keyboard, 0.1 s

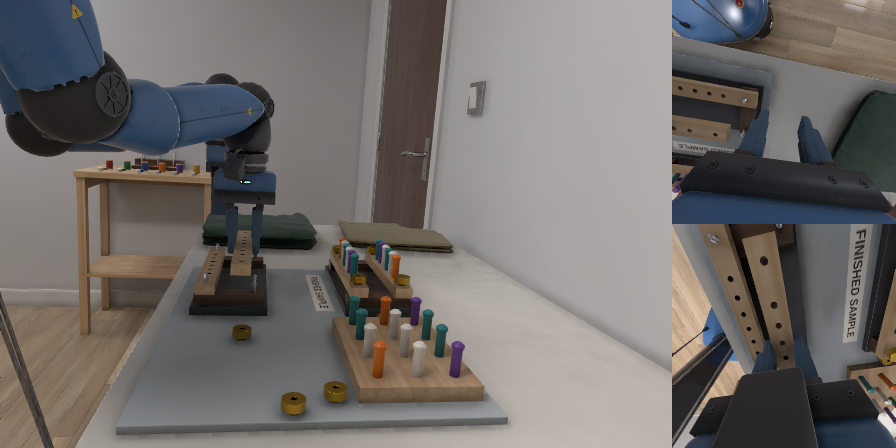R -139 189 784, 0 100 0, 99 0 15, 28. L -225 159 978, 0 100 0, -16 0 99, 42. Base. Camera 1067, 1 18 98, 100 -7 0

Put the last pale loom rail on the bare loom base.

R> d4 w11 x27
